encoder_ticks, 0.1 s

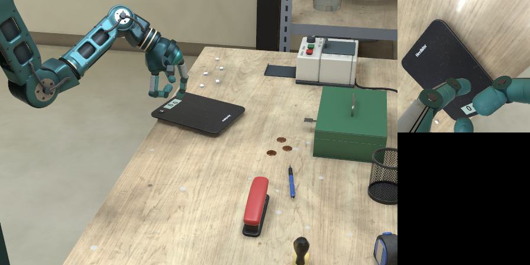R joints -60 10 105 -41 -76 -120, 380 344 113, 25 19 -95, -97 2 -25, 10, tips 0 1 153, 17 10 112, -17 10 112. Torso joints 811. Camera 806 -1026 809, -23 84 -49, 97 25 -3
1364,2164,3237,1578,1182,684,10,0,1,153,17,10,112,-17,10,112,811

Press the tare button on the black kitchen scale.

1301,2163,3210,1595,1227,699,10,0,1,153,17,10,113,-17,10,113,811
